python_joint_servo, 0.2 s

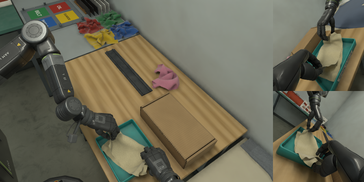R joints 47 51 -35 85 115 -73 -67, 491 -220 46, 6 40 -91, 13 91 41, 30, tips 15 25 124, 21 70 125, 4 70 125, -13 68 122, -27 70 109. L joints 113 16 -115 120 48 -57 93, 418 -55 68, 9 -5 -99, -86 51 -10, 0, tips 16 -42 123, 20 -57 126, 5 -55 125, -12 -50 122, -27 -51 109. Torso joints 258. Base. Camera 282 -465 841, 36 55 -76, 84 -54 0
right.servo_j([0.815, 0.881, -0.617, 1.488, 2.014, -1.278, -1.177])
right.gripper.move(0.030)
right.move_thumb(0.015, 0.025, 0.124)
right.move_index(0.021, 0.070, 0.125)
right.move_middle(0.004, 0.070, 0.125)
right.move_ring(-0.013, 0.068, 0.122)
right.move_little(-0.027, 0.070, 0.109)
left.servo_j([1.964, 0.278, -2.007, 2.088, 0.832, -0.992, 1.621])
left.gripper.move(0.000)
left.move_thumb(0.016, -0.042, 0.123)
left.move_index(0.020, -0.057, 0.126)
left.move_middle(0.005, -0.055, 0.125)
left.move_ring(-0.012, -0.050, 0.122)
left.move_little(-0.027, -0.051, 0.109)
torso.move(0.258)
base.move(0.000, 0.000, 0.000)

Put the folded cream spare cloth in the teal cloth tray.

right.servo_j([0.814, 0.883, -0.615, 1.492, 2.016, -1.278, -1.175])
right.gripper.move(0.026)
right.move_thumb(0.016, 0.029, 0.123)
right.move_index(0.021, 0.067, 0.125)
right.move_middle(0.004, 0.069, 0.125)
right.move_ring(-0.013, 0.065, 0.122)
right.move_little(-0.027, 0.067, 0.109)
left.move_thumb(0.019, -0.069, 0.109)
left.move_index(0.020, -0.037, 0.117)
left.move_middle(0.005, -0.047, 0.121)
left.move_little(-0.028, -0.052, 0.109)
